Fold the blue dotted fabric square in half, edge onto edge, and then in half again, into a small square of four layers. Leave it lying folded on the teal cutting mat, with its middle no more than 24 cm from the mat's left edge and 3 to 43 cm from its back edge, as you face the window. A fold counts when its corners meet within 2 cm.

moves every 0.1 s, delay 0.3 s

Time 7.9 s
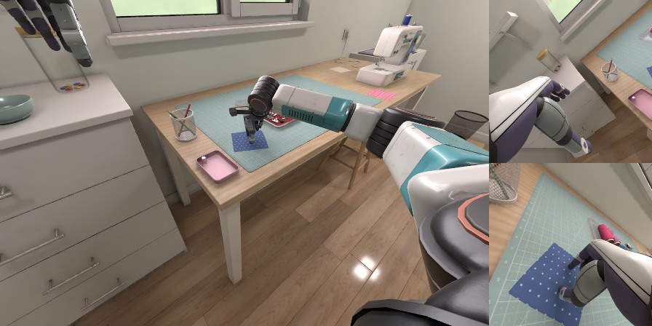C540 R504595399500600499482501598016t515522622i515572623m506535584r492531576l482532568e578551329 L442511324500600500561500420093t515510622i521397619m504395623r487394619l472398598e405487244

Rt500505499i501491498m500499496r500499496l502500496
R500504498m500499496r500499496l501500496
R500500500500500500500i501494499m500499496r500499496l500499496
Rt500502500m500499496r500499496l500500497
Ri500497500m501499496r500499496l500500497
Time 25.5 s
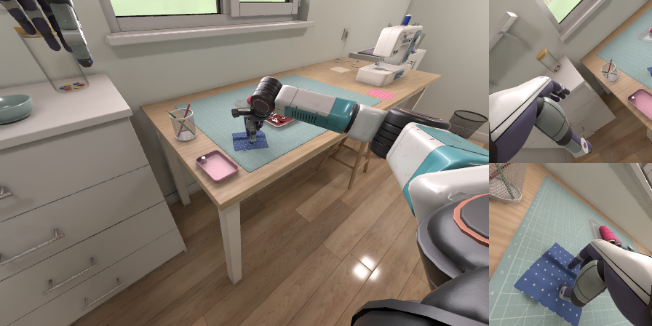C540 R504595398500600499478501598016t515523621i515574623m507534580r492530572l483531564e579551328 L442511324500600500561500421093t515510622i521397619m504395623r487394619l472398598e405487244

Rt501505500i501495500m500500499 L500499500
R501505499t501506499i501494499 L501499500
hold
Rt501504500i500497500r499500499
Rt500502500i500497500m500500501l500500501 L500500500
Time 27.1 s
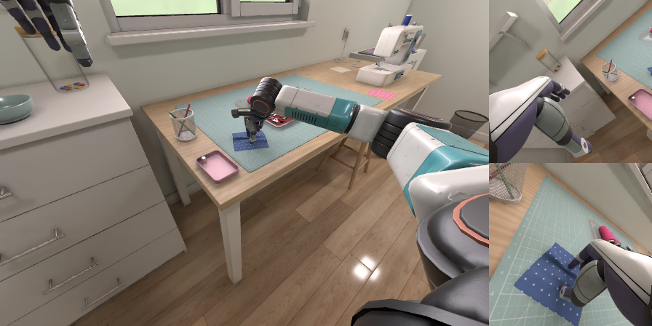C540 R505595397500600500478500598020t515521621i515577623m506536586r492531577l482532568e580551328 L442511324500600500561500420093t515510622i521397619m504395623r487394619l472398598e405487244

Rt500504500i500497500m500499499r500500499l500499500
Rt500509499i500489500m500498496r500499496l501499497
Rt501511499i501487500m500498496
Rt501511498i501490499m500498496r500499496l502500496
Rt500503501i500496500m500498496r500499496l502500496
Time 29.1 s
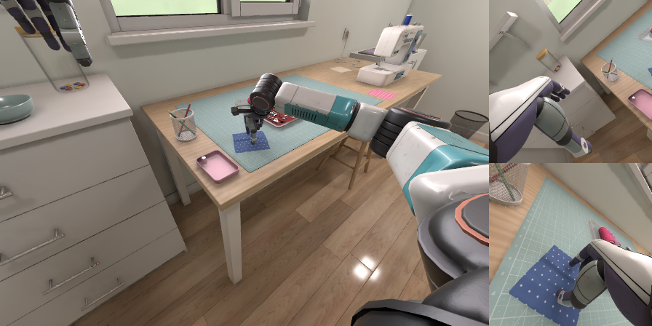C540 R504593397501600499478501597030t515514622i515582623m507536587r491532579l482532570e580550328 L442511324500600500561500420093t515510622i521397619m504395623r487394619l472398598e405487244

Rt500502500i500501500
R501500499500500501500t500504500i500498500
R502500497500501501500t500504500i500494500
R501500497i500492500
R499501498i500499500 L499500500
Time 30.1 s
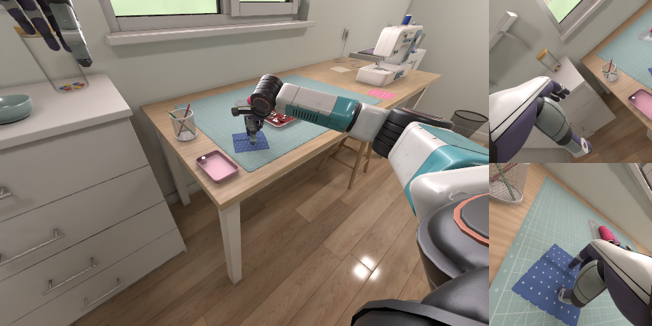C540 R505594396500600499478501598022t515519622i515575623m507536587r491532579l482532570e580550328 L442511324500600500561500421093t515510622i521397619m504395623r487394619l472398598e404487244

hold
hold
hold
R501500499
R501502499
R501503499
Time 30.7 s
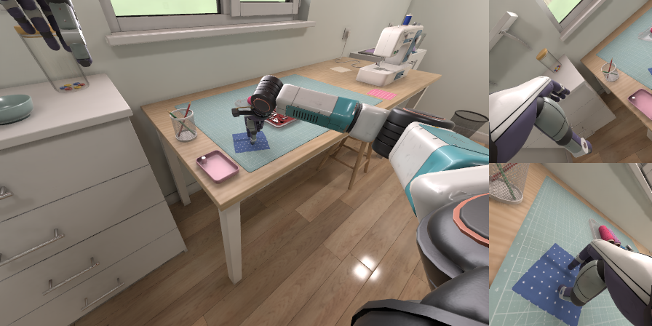C540 R505594396500600499478501598017t515522622i515572623m507536587r491532579l482532570e581550328 L442511323500600500561500421093t515510622i521397619m504395623r487394619l472398598e404487244

R501503499
R500503499
R501503500
R501504500
hold
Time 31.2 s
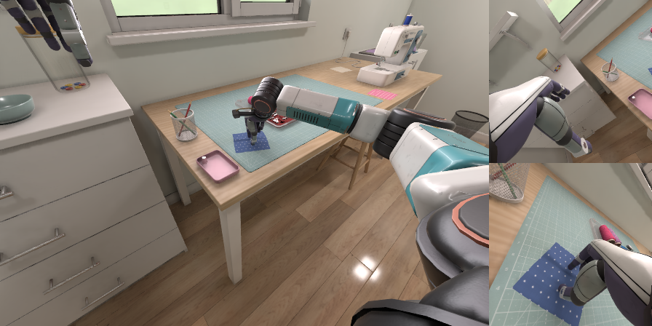C540 R505595396500600499478501598016t515523622i515572623m507536587r491532579l482532570e581551328 L442511323500600500561500420093t515510622i521397619m504395623r487394619l472398598e405487244

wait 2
R501505499
R500505499t499500500
Ri500500499 L499500500
hold
Rt499500501
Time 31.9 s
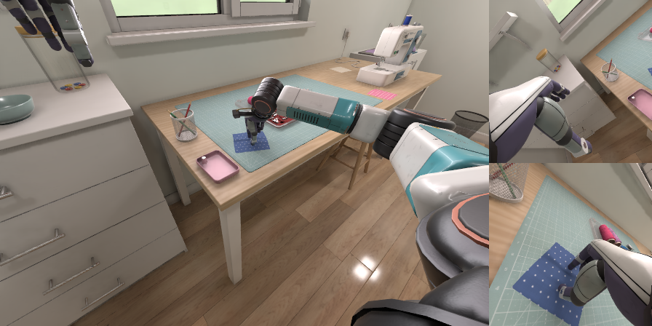C540 R505595396500600499479501598017t515523622i515572623m507536587r491532579l482532570e581551328 L442511324500600500561500420093t515510622i521397619m504395623r487394619l472398598e405487244

Rr500500499
Rm500500498r500499498l500500499
Rt500502499i500498500m500499497r500499497l501500499
Rt500503499i500496500m500498496r500499496l501499497 L501499500
Rm500498496r500499496l501499496
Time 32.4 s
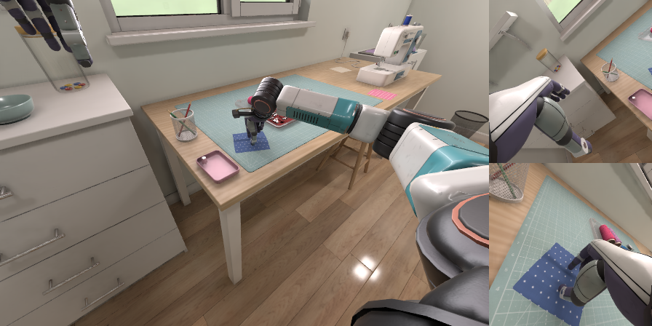C540 R505595396500600499479501598016t516523622i515572622m507536587r491532578l482532570e581551328 L442511324500600500561500420093t515510622i521397619m504395623r487394619l472398598e405488244

Rm500498496r500499496
R500505500m500499496r500499496l501500497 L499500500
R500505500501500500500m500499497r500499496
Rm500500497r500499496l501500498
Rr500500497
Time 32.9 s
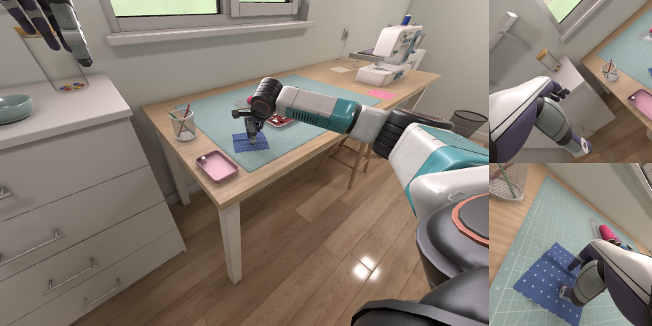C540 R505595396500600499478501598013t515523621i515569622m507534580r492530573l483531565e581551328 L442511324500600500561500421093t515510622i521397619m504395623r487394619l472398598e404487244

Rm500500498r500500497
R502505500 L501500501
hold
R501505500
hold
hold
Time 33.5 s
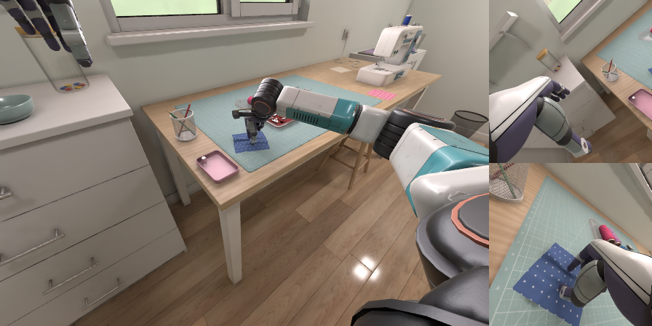C540 R505595396500600499479501598013t516523621i515568622m507534577r492529570l483531562e581551328 L442511324500600500561500420093t515510622i521397619m504395623r487394619l472398598e404488244

hold
R500504500500500500500
Ri500499500 L500500501
R501505500
Rt500504500
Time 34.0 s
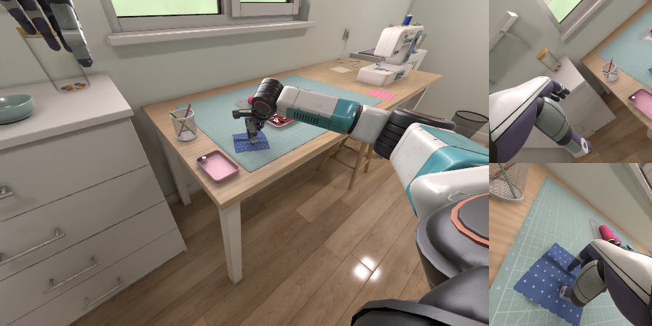C540 R505596396500600499479501598012t515524621i515568622m507533577r492529570l483531562e581551328 L442511324500600500561500420093t515510622i521397619m504395623r487394619l472398598e405488244

hold
Rt500504500
hold
R500505500i500499500
hold
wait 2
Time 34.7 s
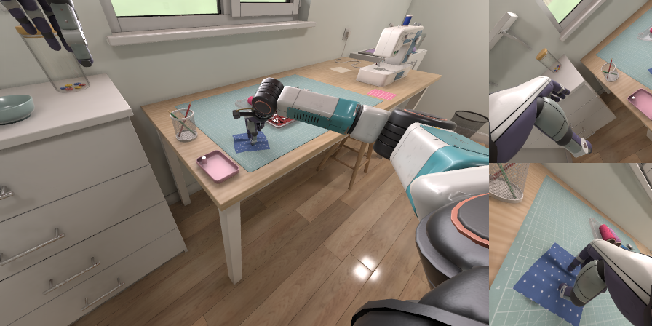C540 R505595396499600499479501598011t515524621i515567622m507533577r492529570l483531562e581551328 L442511323500600500561500420093t515510622i521397619m504395623r487394619l472398598e404488244

Rt500505499i500498500m500500499r500500498l501500500 L500500501
R500504501500499499500i500497500r500500497l501500499
Rt500506499m500500498
R500504500499500500500t500505500i500497500r500500497
R500505498t500504500i500498500
R501505498t500504500i500497500l501500500
Rt500504500i501494499
R500504499500500499500t500498501i500499500m500500502r499500501l500500502 L499500500
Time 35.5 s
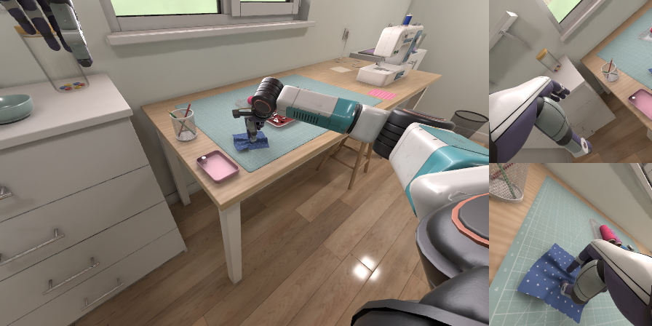C540 R505596396499600499478501598004t515531621i515565623m507533575r492529568l483531561e581551328 L442511324500600500561500420093t515510622i521397619m504395623r487394619l472398598e405488244

Rm500501506r499501504l500501505
Rt500498501m500501507r499501506l500501507
R500505500m499502506r500501505l500501506
Rm499501504r500501503l500501504
Rt500499501m500501503l500501503
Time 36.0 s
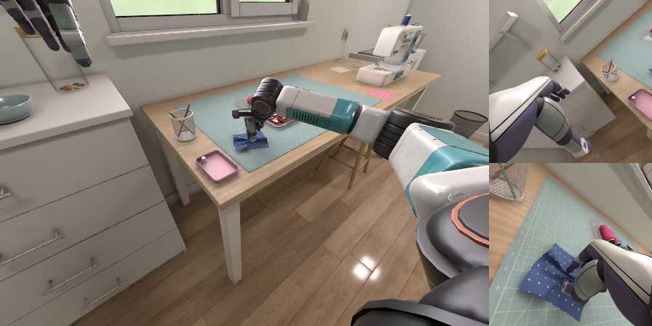C540 R505596396500600499478501598002t515532621i516563622m507534580r492530572l483531564e581551328 L442511323500600500561500421093t515510622i521397619m504395623r487394619l472398598e404488244

R501505499r500500501 L501500501
R501505499499500500500
hold
R501505500499500499500m500500501
hold
hold
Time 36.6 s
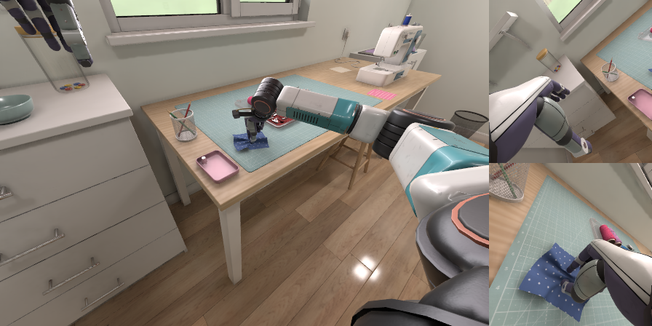C540 R505596396500600498478502598003t515532621i516564622m507535584r492531577l482532569e581551328 L442511324500600500561500420093t515510622i521397619m504395623r487394619l472398598e404488244

hold
R500505499
L500500501
hold
Rt501504499i501495499m500500499r500500498l501500500
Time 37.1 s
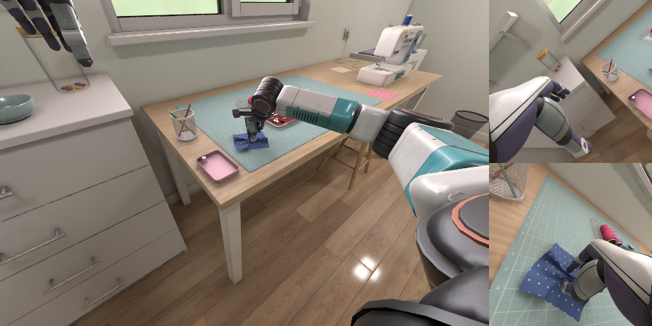C540 R505595396500600498478502598003t515532621i516564622m507535585r492531577l482532569e581551328 L442511324500600500561500420093t515510622i521397619m504395623r487394619l472398598e405488244

Rt501506499i501493499m500499496r500499496l501499497
R501504499i501493499m500498496r500499496l501499496
Rt501506499i501495499m500498496r500499496l501499496
R500505500t501508499i501495499m500499496r500499496l501500496
R499504500499500500500t500508499i500495499m500499496r500499496l501500496
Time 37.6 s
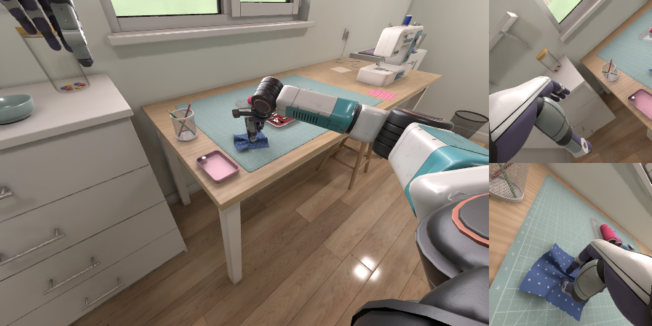C540 R505596396500600498478502598000t515534621i516558621m507534582r492530574l483531566e581551328 L442511324500600500560500420093t515510622i521397619m504395623r487394619l472398598e404488244

Rt500509499i500496499m500499496r500499496l501500497 L500500501
R500504501t501508499i501496499m500499496r500499496l501500498
Rt501509498i501495498m500500496r500500496
Rt501509498
Rm500500498
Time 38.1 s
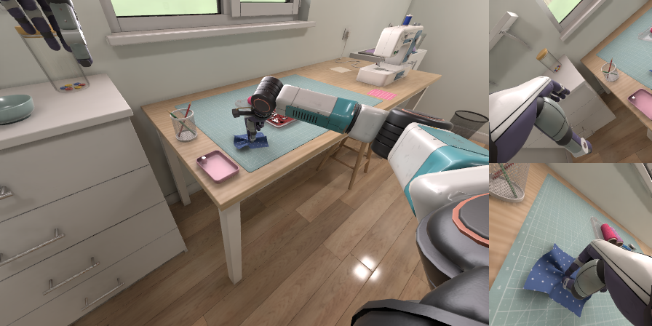C540 R505595396500600497478503598000t515538621i517553620m507532576r492529569l483531560e580551328 L442511324500600500561500420093t515510622i521397619m504395623r487394619l472398598e405488244

Rr499500497
hold
hold
R500505500r500501498
hold
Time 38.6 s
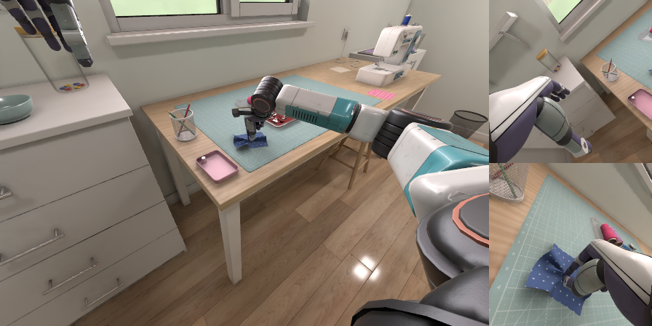C540 R505595396500600497478503598000t515540621i517554620m507533573r492529567l483531559e580551328 L442511324500600500561500420093t515510622i521397619m504395623r487394619l472398598e405488244

R500502500t501511496i501490497m500500499r500500497l501500500
R500497500501500499500t501512496m500500498l500500499
R500492500i502489496
R501489500502500500500t501513495i502489496m500500498
R502490499r500500498l501500500 L501499499
R501492499
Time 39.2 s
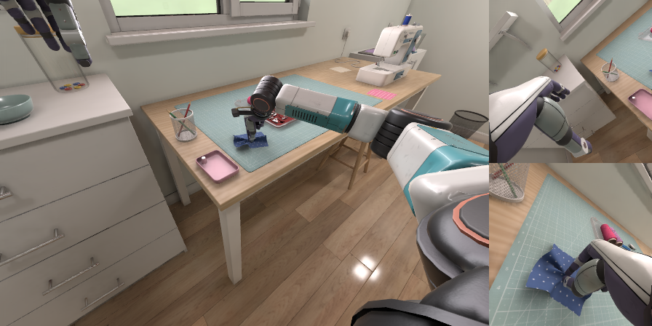C540 R505595395501600497478503598000t515540622i517553620m507533572r492529565l483531558e580550328 L442511324500600500561500421093t515510622i521397619m504395623r487394619l472398598e404488244

R500494500m500500499l501500500
hold
hold
hold
hold
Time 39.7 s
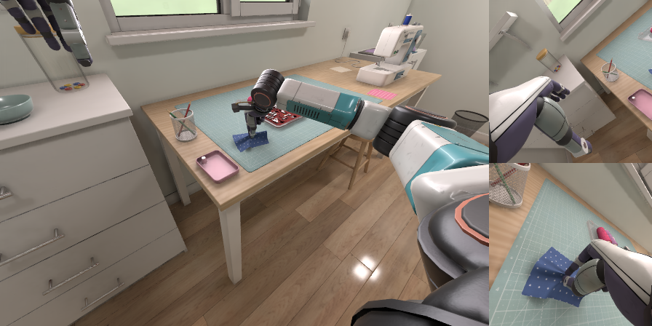C540 R505590396501600499478501598000t515541622i517554620m507533571r492529564l483531557e581549328 L442511324500600500561500420093t515510622i521397619m504395623r487394619l472398598e405488244

hold
hold
hold
hold
hold
R500500500
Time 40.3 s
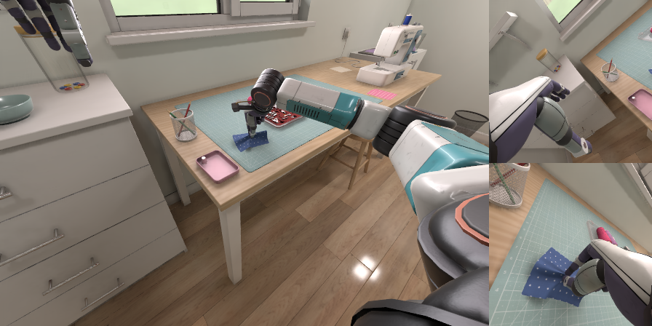C540 R505591395501600499478501598000t515541622i517554620m507533570r492529564l483531557e581549328 L442511324500600500561500420093t515510622i521397619m504395623r487394619l472398598e405488244

R501500500
hold
hold
hold
hold
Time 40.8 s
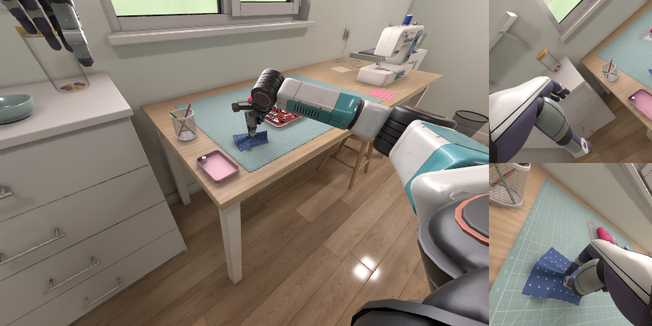C540 R505591396501600499478501598000t515541622i517554620m507533570r492529564l483531557e581549328 L442511324500600500560500420093t515510622i521397619m504395623r487394619l472398598e405488244

hold
hold
hold
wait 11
R499499499
hold
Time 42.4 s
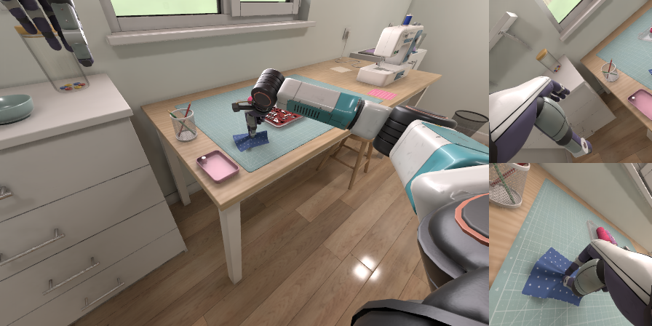C540 R505591396501600499478501598000t515541622i517554620m507533570r492529564l483531557e581549328 L442511324500600500560500420093t515510622i521397619m504395623r487394619l472398598e405488244

R499500500
R499500500
hold
hold
hold
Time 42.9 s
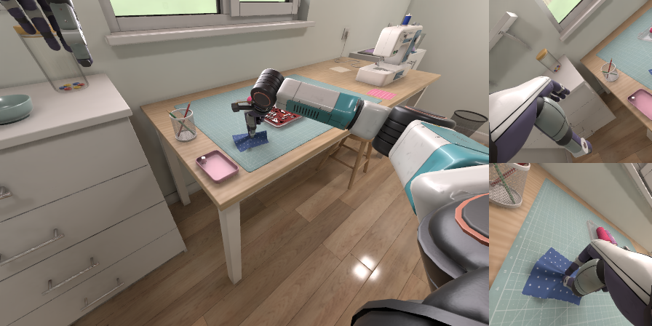C540 R505591396501600499478501598000t515541622i517554620m507533570r492529564l483531557e580550328 L442511324500600500561500421093t515510622i521397619m504395623r487394619l472398598e404488244

hold
hold
hold
hold
hold
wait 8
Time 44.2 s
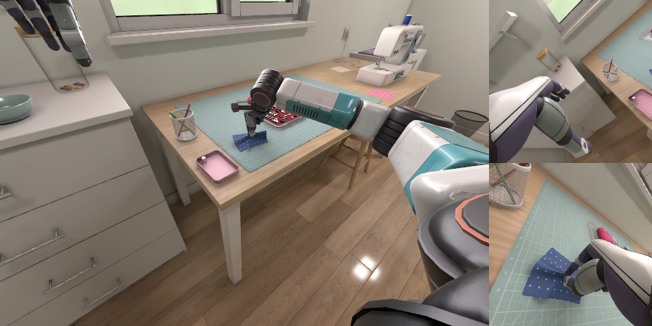C540 R505591396501600499478501598000t515541622i517554620m507533570r492529564l483531557e580550328 L442511324500600500561500421093t515510622i521397619m504395623r487394619l472398598e404488244

hold
R501499500 L501500500
R502499500 L502500500
hold
hold
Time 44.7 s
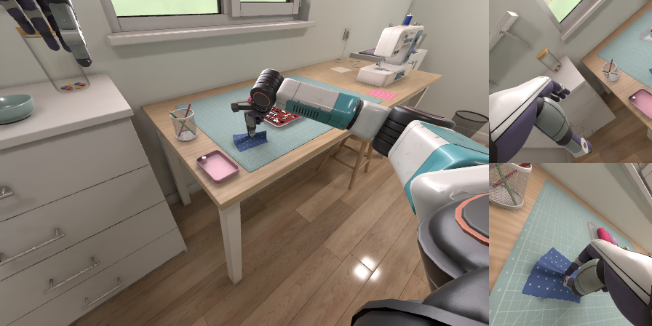C540 R505591396501600499478501598000t515541622i517554620m507533570r492529564l483531557e580550328 L442511324500600500561500421093t515510622i521397619m504395623r487394619l472398598e404488244

hold
R500502499
R500505499
R500507499
R500508499 L500499500
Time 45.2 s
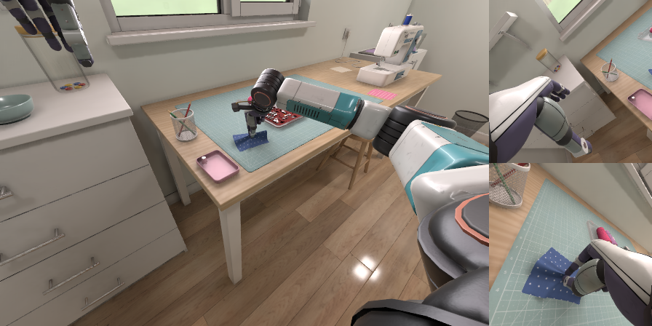C540 R505591396501600499478501598000t515541622i517554620m507533570r492529564l483531557e581550328 L442511324500600500560500420093t515510622i521397619m504395623r487394619l472398598e405488244

R500507499
R500506499500500501500
hold
hold
hold
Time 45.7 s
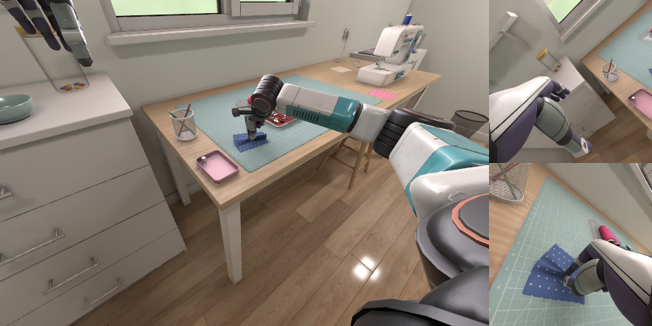C540 R505595395501600499478501598000t515541622i517554620m507533570r492529564l483531557e581551327 L442511324500600500561500420093t515510622i521397619m504395623r487394619l472398598e405488244

hold
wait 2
Rt501504498i501497499m500500503r499500502l500500502
Rt500489500i499512502m500500508r499501509l500501508
Rt500478500i498522502m500503512r499501508l500500510 L500499499
R500500500t500478500i498523502m500504510l500501507
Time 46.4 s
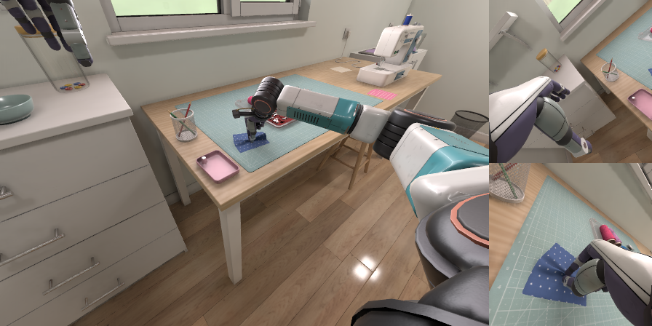C540 R505595395500600499478501598000t515541622i517554620m507533570r492529564l483531557e581551327 L442511324500600500561500420093t515510622i521397619m504395623r487394619l472398598e405488244

R499500500t500486500i499513501m500503506r500501503
Rt500492500r500501503l500501502
Rt500497500m500500502r500501503l500501502
Rt500499500r500501503l500501502
Rt500504500i500504500m499500502r500501501l500500503
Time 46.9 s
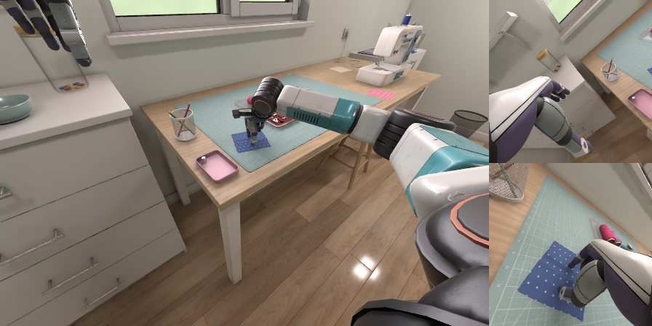C540 R505595395500600499478501598023t515519622i515577623m507536583r492530574l482531566e581551327 L442511324500600500561500421093t515510622i521397619m504395623r487394619l472398598e404488244

Rm500500501
Rm500499500r500500498l500500501
Rm500499499r500499498
Rl501500499
Rm500500499
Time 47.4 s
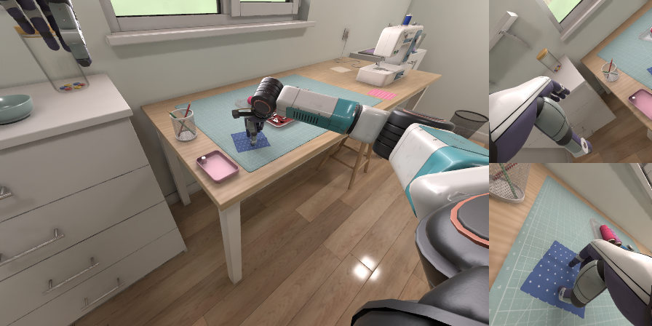C540 R505595395500600499478501598022t515521622i515580623m506535585r492531576l482532569e581551327 L442511324500600500561500421093t515510622i521397619m504395623r487394619l472398598e404488244

hold
hold
hold
hold
hold
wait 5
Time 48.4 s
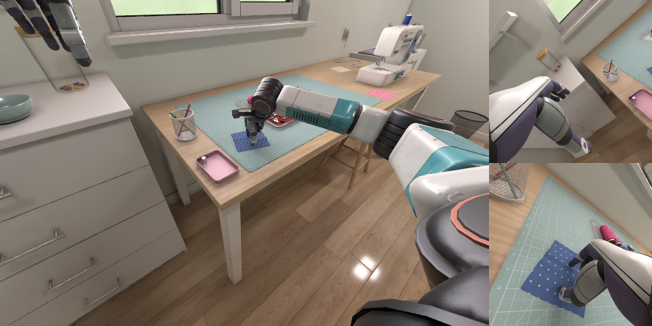C540 R505595395500600499478501598022t515521622i515580623m506535584r492531576l482532568e581551327 L442511324500600500561500421093t515510622i521397619m504395623r487394619l472398598e404488244

hold
hold
hold
hold
hold
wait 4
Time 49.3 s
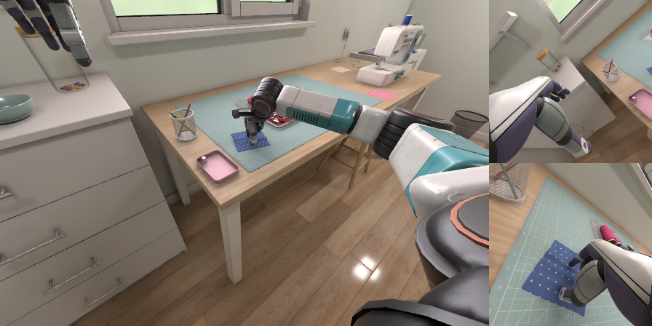C540 R505595395500600499478501598022t515521622i516581623m506535584r492531576l482532568e581551327 L442511324500600500561500421093t515510622i521397619m504395623r487394619l472398598e404488244

hold
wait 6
R502499499
hold
R499500500
hold
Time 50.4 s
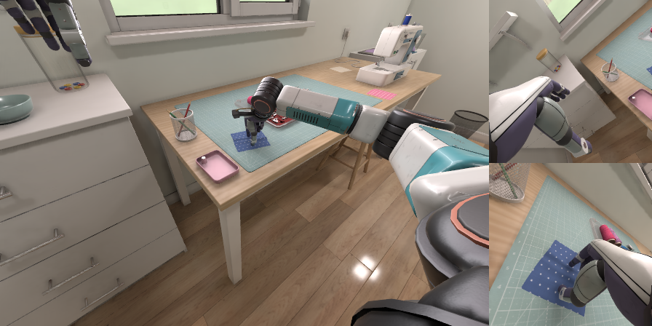C540 R505595395500600499478501598022t515521622i516581623m506535584r492531576l482532568e581551327 L442511324500600500561500420093t515510622i521397619m504395623r487394619l472398598e404488244

hold
hold
hold
hold
hold
hold
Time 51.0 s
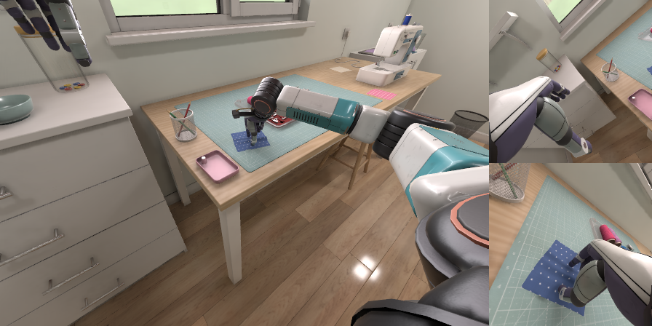C540 R505595395500600499478501598022t515521622i515581623m506535584r492531576l482532568e581551327 L442511324500600500561500421093t515510622i521397619m504395623r487394619l472398598e404488244

hold
hold
hold
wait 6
R501500500 L501500500
R502500500 L502500500
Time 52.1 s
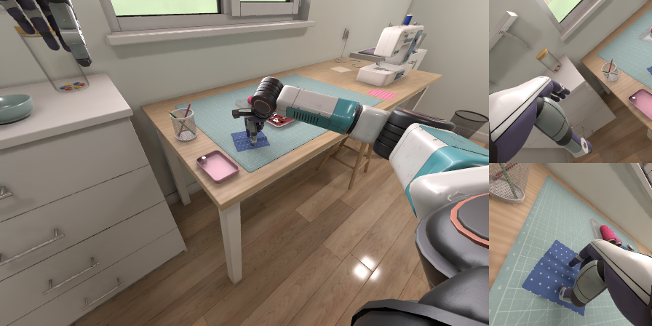C540 R505595395500600499478501598022t515521622i515581623m506535584r492531576l482532568e581551327 L442511324500600500561500421093t515510622i521397619m504395623r487394619l472398598e404488244

hold
hold
hold
R501496499500498500500
R500492499500496500500
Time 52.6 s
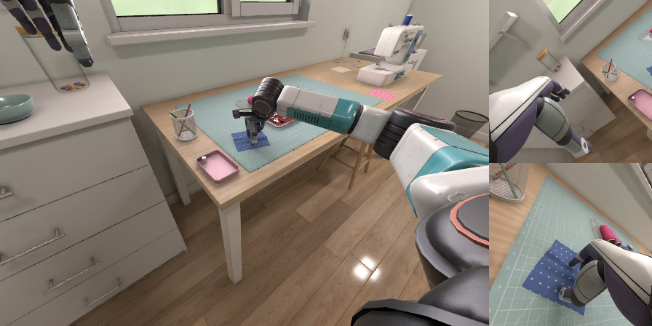C540 R505595395500600499478501598022t515521622i516581623m506535584r492531576l482532568e581551327 L442511324500600500560500420093t515510622i521397619m504395623r487394619l472398598e405488244

R499488500500491500500
R499488501500486500500 L499499500
R500492501500485500500t500501500i500501500m500501503r500501502l500501503
R500497500500491500500i500498500
Ri500494500
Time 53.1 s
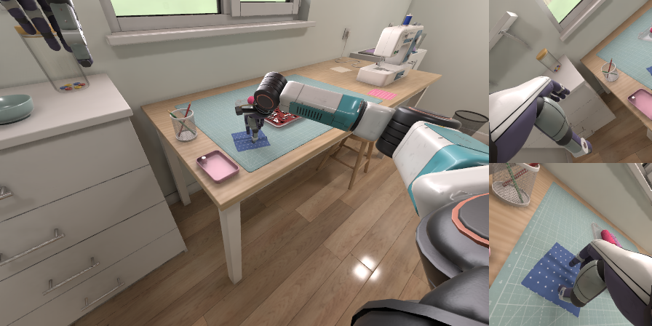C540 R505591395500600499465501594022t515521622i516581623m506535584r492531576l482532568e583549327 L442511324500600500561500420093t515510622i521397619m504395623r487394619l472398598e404488244

Ri500502500
Rm500499499r500499498l500500499
Ri500502499m499500500r500499499l500500501
Ri500496500l500500501
hold
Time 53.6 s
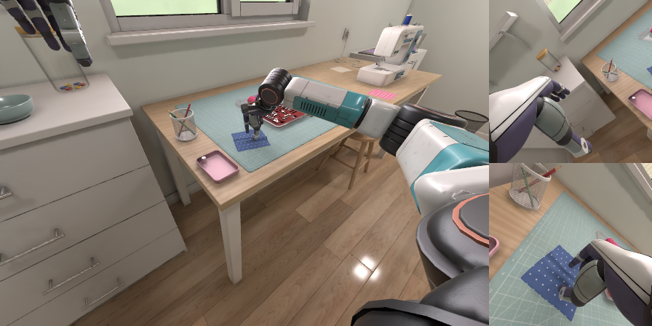C540 R505591395501600499458501591022t515522622i516581623m507536587r492532578l482532570e583548327 L442511324500600500561500420093t515510622i521397619m504395623r487394619l472398598e404488244

Ri499495500
R500499499m501500500
Ri500497500
R500499500500498500500i500498500
R498500501500493500500t500497500i500501500
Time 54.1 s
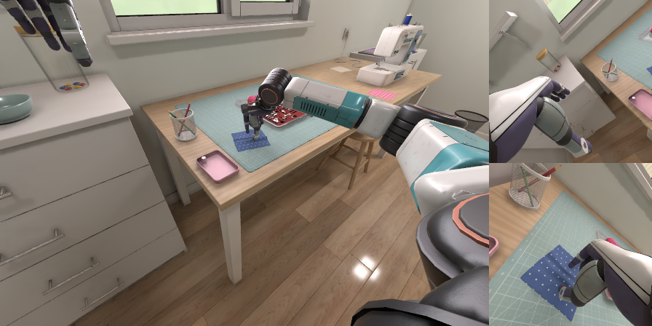C540 R505591395501600499458502591019t515522622i515576623m506536587r492531578l481532571e583548327 L442511324500600500561500420093t515510622i521397619m504395623r487394619l472398598e404488244

R499499501500487500500t500493500i500506500
R499499501500478500500t500491500i500509500
R500499502500471500500
R500499502500468501500
R501499502500467501500
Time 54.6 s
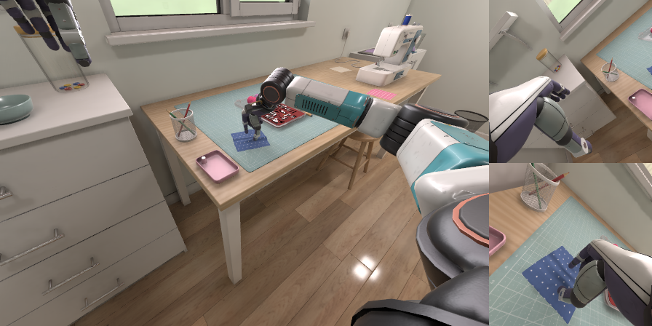C540 R505591396501600499440502580027t515516622i515580623m507536587r492531578l481532571e584548327 L442511324500600500561500421093t515510622i521397619m504395623r487394619l472398598e404488244

R501499502500466500500
R500499502500466500500
R499499502501466500500
R499499502501466500500
R500499502500468500500
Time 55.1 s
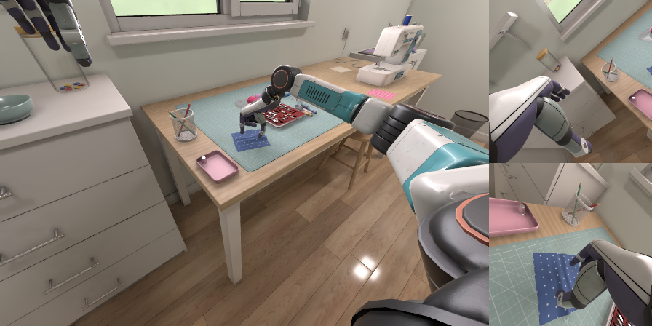C540 R505590397501600499404502529032t515512622i515583623m507536587r492531578l481532571e577550330 L442511324500600500561500420093t515510622i521397619m504395623r487394619l472398598e404488244

R500499502500471500500
R500499501501478500500
R500499501501486500500
R500500501500494499500
R500500500
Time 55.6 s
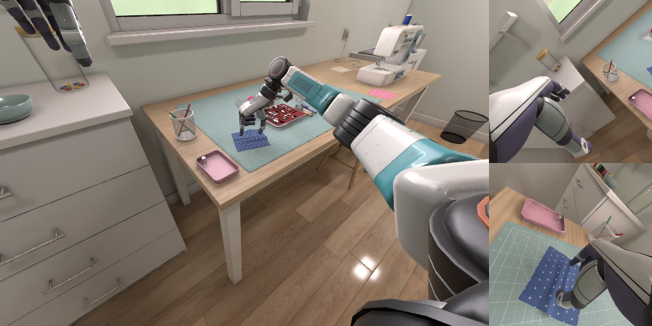C540 R505590398501600500403501474032t515512622i515583623m507536587r492531578l481532571e561550336 L442511324500600500561500420093t515510622i521397619m504395623r487394619l472398598e405488244

hold
hold
R501501500500500500500t500501500i500499500
R500503501500499500500t500505500i500496500
R500504502t500508500i500493500
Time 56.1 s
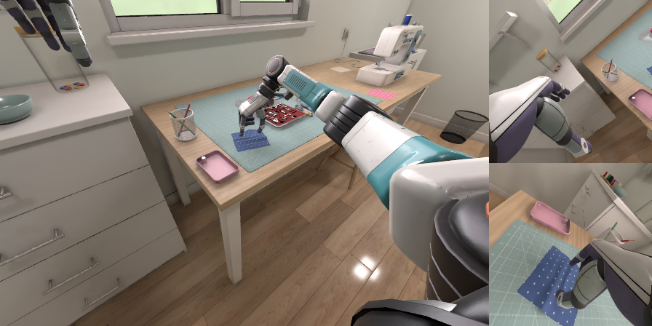C540 R505590398501600500405501469032t515512622i515583623m507536587r492531578l481532571e558549336 L442511324500600500561500420093t515510622i521397619m504395623r487394619l472398598e404488244

R500505502t500503500i499500500 L500500500
R501505501t500502500i500496500m500500499r500500499l501500499 L501500500
R501504501t500495500i500500499m499500500r499500500l501500500
R500503501t500499500i500499500 L500499500
R499502500t500501500i500498500
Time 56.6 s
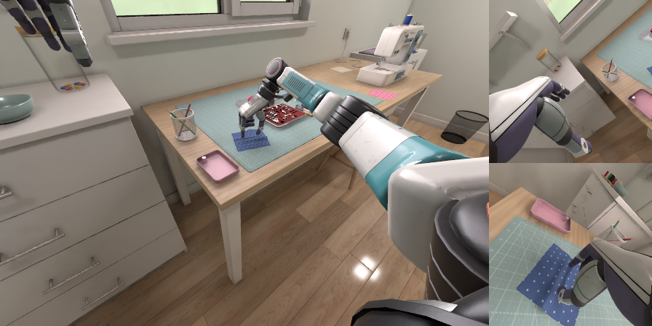C540 R505593399501600500405501468025t515518622i515579623m507536587r492531578l482532570e556550337 L442511324500600500560500420093t515510622i521397619m504395623r487394619l472398598e404488244

Ri500495500
Rt500503500
Rt500503500
hold
Rt500499500i499500500
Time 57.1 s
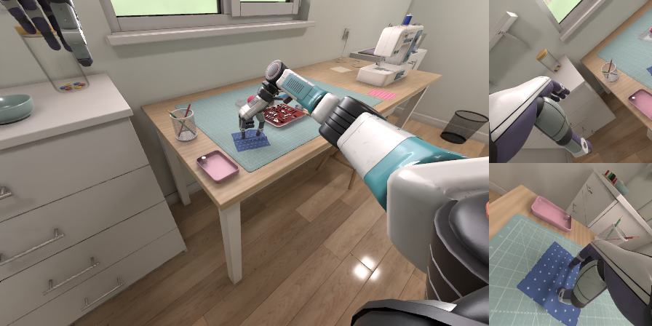C540 R505594400501600500405501468021t515519622i515573623m506536587r491531578l482532570e555550337 L442511324500600500560500420093t515510622i521397619m504395623r487394619l472398598e404488244

Rt500504499i500495500m501500499r500500498l501500499
R500501499t500502500i499500500m501500500r500500499l501501500
R499502499t500504500i500497500m500500499l501500500
R499502500t500500501i500502500m500500501
R500502500i500502500l500500501
hold
R500501500
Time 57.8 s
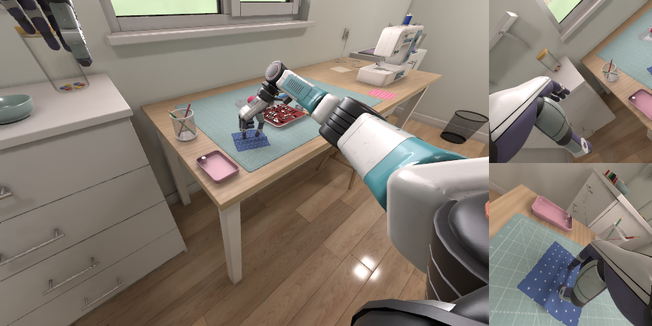C540 R504595400501600500405501468016t516523622i515571623m506536586r491531578l482532570e555550337 L442511324500600500561500420093t515510622i521397619m504395623r487394619l472398598e404488244

R500502500
R500503499
Rt499500500
R501503500
hold
